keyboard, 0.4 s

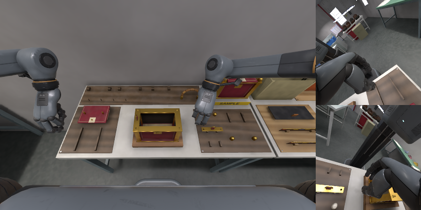R 191 497 281, 0 100 -1, -40 -1 -91, 28, tips 16 24 124, 26 69 124, 6 69 124, -13 40 67. L -371 436 229, 0 100 1, -1 -1 100, 33, tips 16 -22 124, 26 -71 125, 6 -71 124, -13 -40 67. Base. Head 0 55. Camera 1405, 0 82 57, 100 0 0

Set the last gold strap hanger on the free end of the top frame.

R> d77 f48 w3 i1 q19
